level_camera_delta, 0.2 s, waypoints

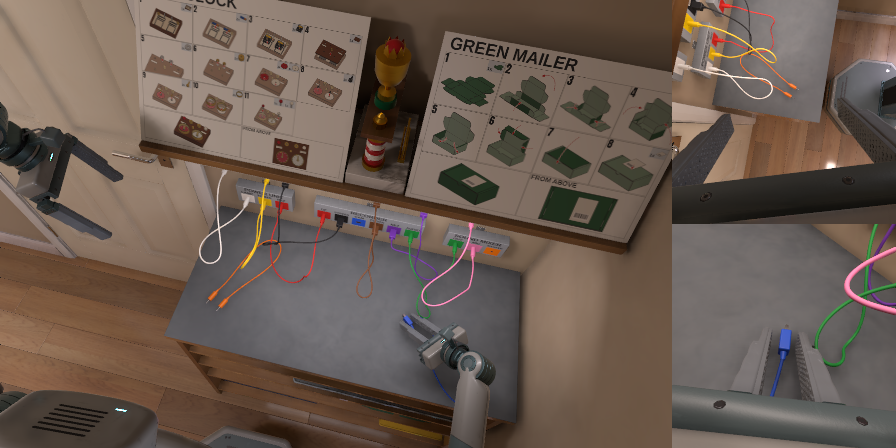R 262 1269 459, -46 60 66, 82 0 57, 30. L -419 796 524, 43 90 3, 8 0 -100, 128. Base. Camera 1285, 4 85 52, 100 -4 0

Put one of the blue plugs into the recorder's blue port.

R501502500500500500470 L500500500500500500501 B500500500
